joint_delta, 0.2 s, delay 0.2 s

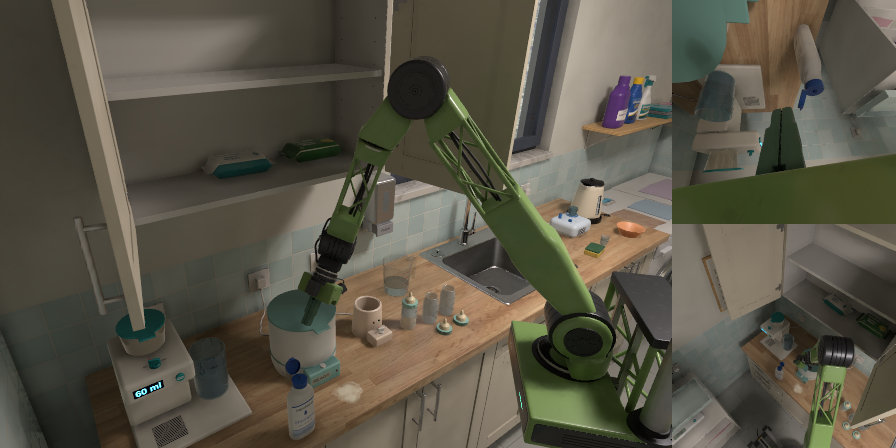R joints 4 35 127 -95 -30 29, 742 68 279, 27 48 -84, -91 41 -5, 0. Torso joints 892. Camera 433 984 1045, 21 -88 -43, -97 -23 0

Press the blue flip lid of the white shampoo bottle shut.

R507514495528471511501
